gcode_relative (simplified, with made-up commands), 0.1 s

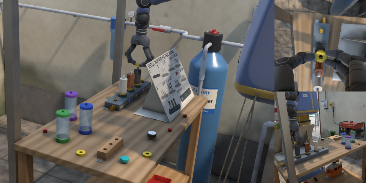R 801 -540 161, 0 0 -100, -100 -1 0, 26, tips 0 -26 159, 15 23 160, -15 23 160. Base. Camera -22 1427 798, 36 -87 -35, -91 -41 8

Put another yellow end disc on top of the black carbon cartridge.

G91 G1 X-0.4 Y-0.2 Z-0.5 A0.0 B0.0 C0.0 S11.6
